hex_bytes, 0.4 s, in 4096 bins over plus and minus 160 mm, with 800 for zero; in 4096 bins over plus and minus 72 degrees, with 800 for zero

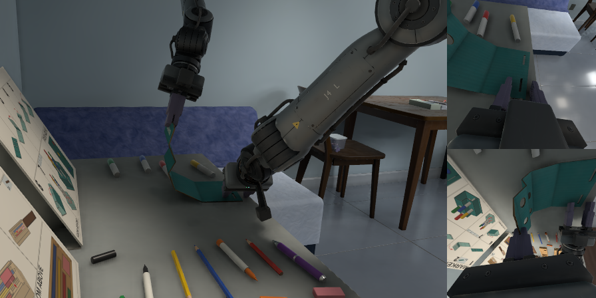R -106 192 907, -15 83 -54, 94 29 20, 2. L 49 342 886, -18 62 76, 98 3 21, 40. Base. Camera 362, 2 26 96, 100 -6 0

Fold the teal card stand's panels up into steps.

72BA206999007FF778FFF800800800800800800939800800800
